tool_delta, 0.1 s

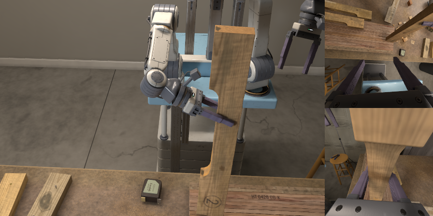R 196 658 831, 91 40 -14, -15 0 -99, 42. L 425 601 1018, -22 92 -31, -96 -27 -10, 80. Camera 2039, 0 60 80, 100 0 0

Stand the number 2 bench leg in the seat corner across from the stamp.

R506561510496501501490 L499500500
